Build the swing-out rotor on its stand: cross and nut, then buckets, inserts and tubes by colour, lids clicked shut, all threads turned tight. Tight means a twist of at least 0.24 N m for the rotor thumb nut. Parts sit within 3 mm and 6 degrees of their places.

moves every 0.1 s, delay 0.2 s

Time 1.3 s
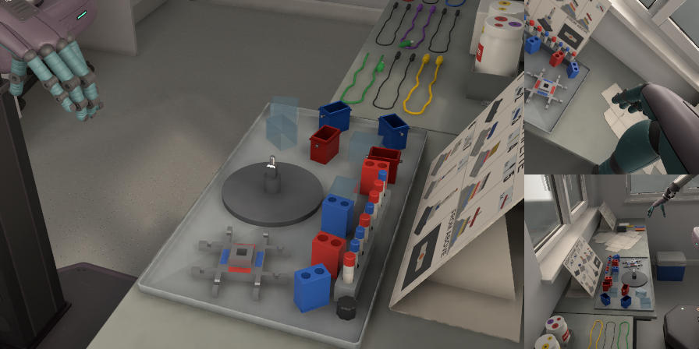C535 R434603440500600500593500463096t515488623i521606624m504606625r487607622l472604602e384498513

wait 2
Ri501500500r500489501l500498501
Ri502500500m501500500r500458494l502476507
Rm502500500r502436467l506446496
Rm502500500r503448447l507438468
Ri501500500r502476454l504461454
Rr501496475l502487462
Rr500500493l500501483
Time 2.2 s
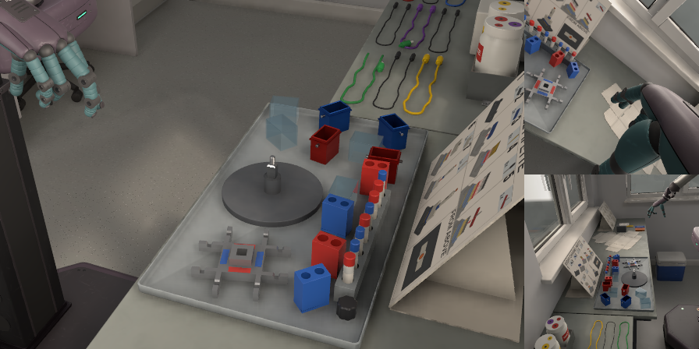C535 R434603440500600500593500463096t515488623i523606624m506606625r490540581l478542588e384498513

hold
R499500500r500500498
R498500498l501500499 B500502500
R497500495 B501505500
R495499493 B501508500
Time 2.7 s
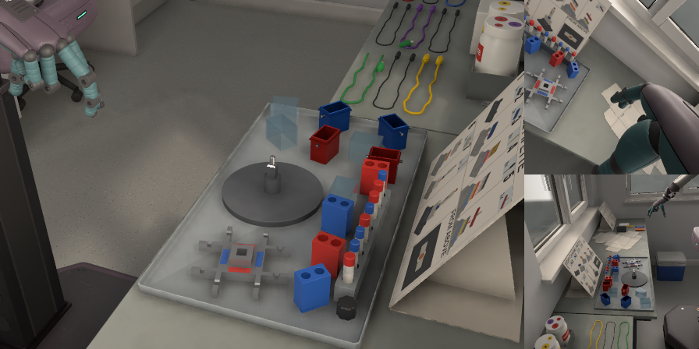C535 R434603440500600500593500463096t515488623i524605624m506606625r490540567l478539561e384498513

R494499491 B501511501
R493499488 B501512501
R491499486 B502513501
R491500484 B502514501
R490500482 B502516501
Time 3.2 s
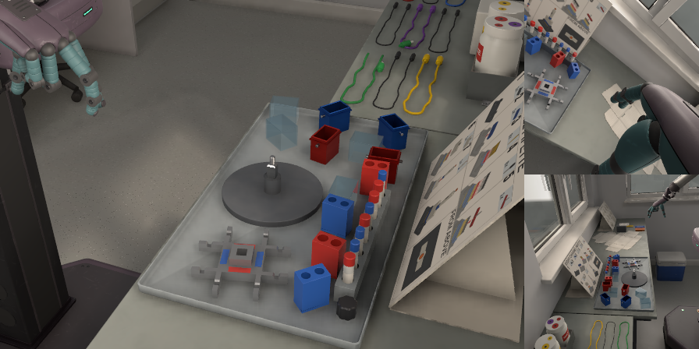C535 R435603441500600500593500463096t515488623i524605624m506606625r490540566l479539560e386499515

R490500483 B502516500
R489499483 B502515500
R490499484 B502514501
R490500484 B501514501
R491500486500501500500 B501513501
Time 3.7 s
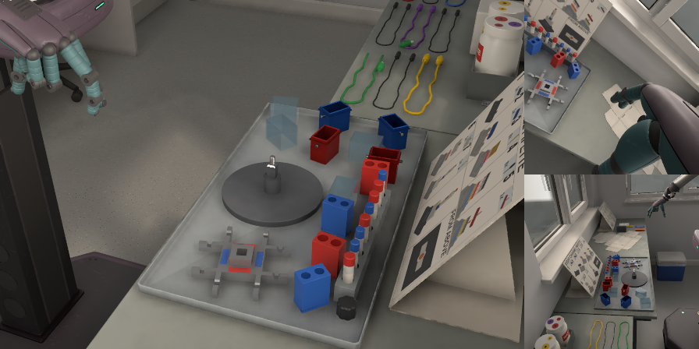C535 R435603441500600500593500463096t515488623i524605624m506606625r490540566l479539560e388500517

R492500488 B501511500
R494500490 B501508500
R495499491 B501506500
hold
hold
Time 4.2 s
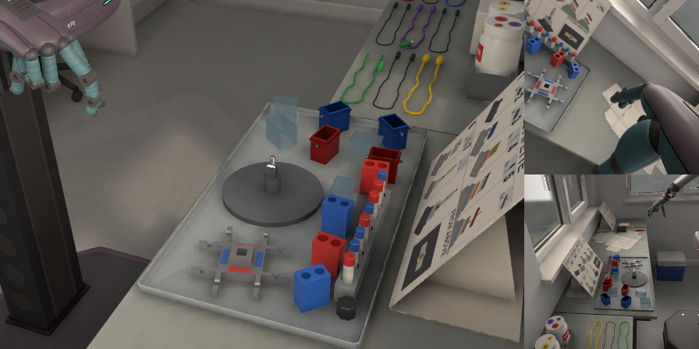C535 R434603441500600500593500463096t515488623i524605624m506606625r490540566l479539560e390502518

hold
R499500500
hold
hold
R507500503500499500500t500509501i500488501m500491500
R517502506500498500500t500512501i500485501m500488500
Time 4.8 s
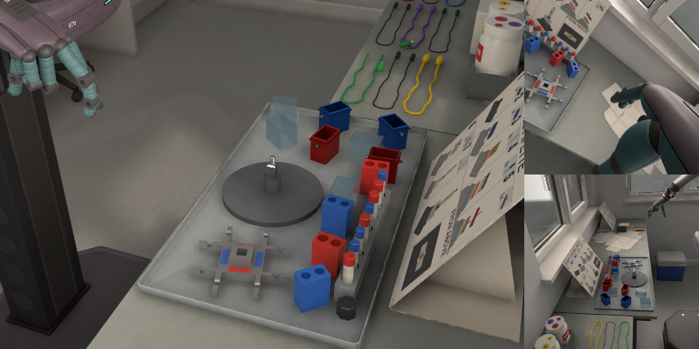C535 R434603440500600500593500463096t515488623i524605624m506606625r490540566l479539560e390502518

R532504511500496500500t500513501i500487500m500488500
R544505515500494500500t500512500i500489500m500488500
R554506518500493500500t500513500i500488500m500488500
R559507520500492500500t500513500i500488500m500488500
R562508521500492500500t500510500i500495500m500489500
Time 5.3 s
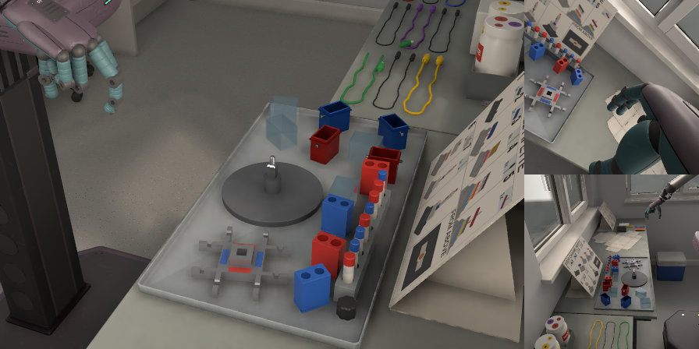C535 R447605444500600500595500468065t515506624i524585626m506588625r490540566l479539560e393502516

R563508521499492500500t500504500i500497500m500495500
R563508520499492499500t500503500m500496500
R562508521499492499500t500503500i500496500l500500499
R560508520500492499500t501515498i499491499m500492498r500501498l500500498
R556506519500493500500t500506499i500497499m500497499r500500499l500500499
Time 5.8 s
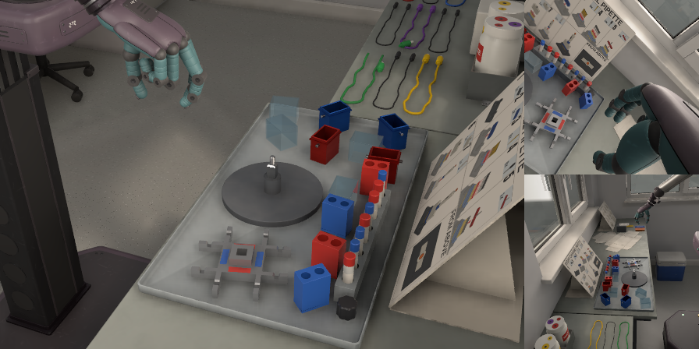C535 R473609452500600500598500479047t515516624i524577625m506578625r490540566l479539560e401505510

R546505516500494500500t500497500i500503500m500501500r500500501
R534504512500496500500r500500501l500500501
R519502507
R508501504500499499500
hold
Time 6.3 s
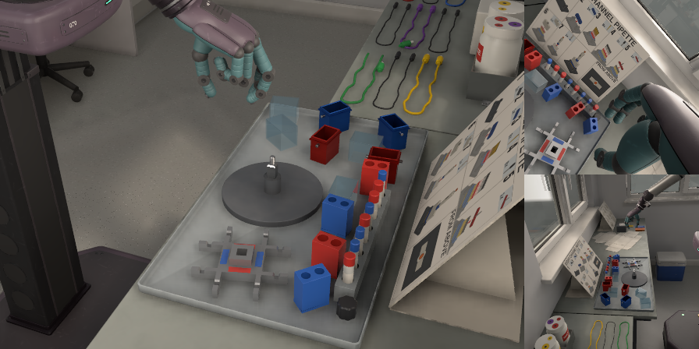C535 R491611457499600500599501487045t515517624i523577625m506577625r490540566l479539559e410508506

hold
R499499500
hold
R499500500
R499503501e500504500
R499508501e500509501
R499514501e500515501
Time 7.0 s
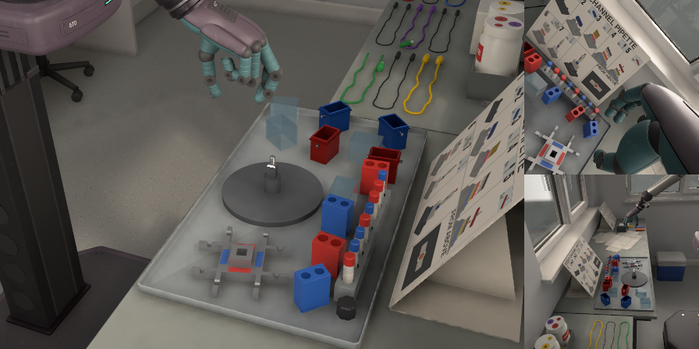C535 R492611457500600500599500487046t515516624i523577625m506577625r490540566l478539560e410509506

R499520501e500521501
R499525501e500525500
R499530501e501529498
R499533501e501530496
R499532500e501529497
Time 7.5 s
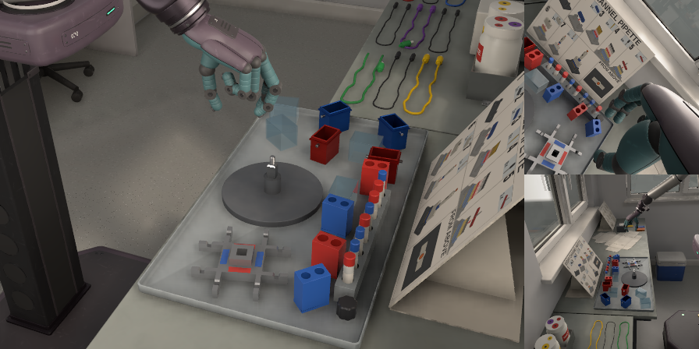C535 R492619457500600500599500487046t515516624i523577625m506577625r490540566l478539560e411517506

R499529500e500528498
R499525500e500527500
R499525501e500527501
R499526501e500527501
R499526501e500527501
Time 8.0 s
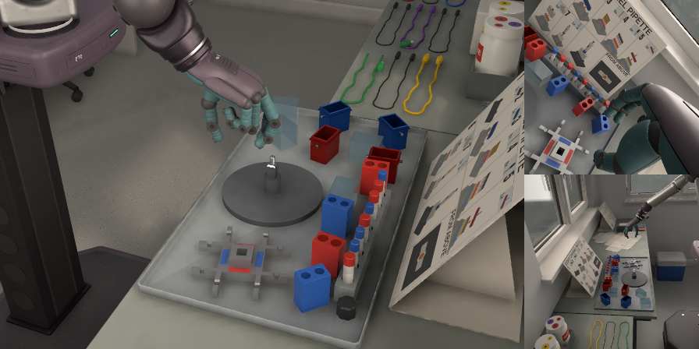C535 R492631457500600500599500487046t515516624i523577625m506577625r490540566l478539560e411529505

R499527501e500528500
R499528501e500528499
R499527501e500528499
R499526501e500527500
R499526500e501527500
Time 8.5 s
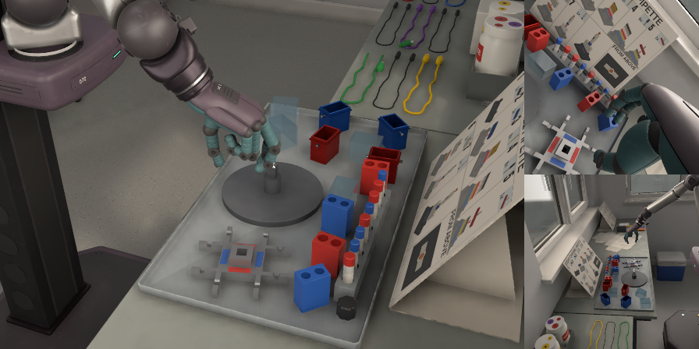C535 R492643457500600500599500487046t515516624i523577625m506577625r490540566l478539560e411540505

R499526500e501527500
R499525500e500527501
R500527501e500528500
R499527501e500528500
R499527501e500528500
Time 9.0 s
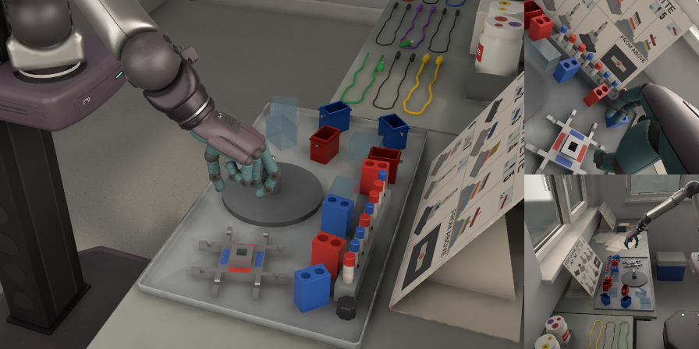C535 R492654457500600500599500487046t515516624i523577625m506577625r490540566l478539560e411551505

R499527501e500528500
R499526501e500528500
R500527501e500528500
R499527500e501528500
R499527500e501528500
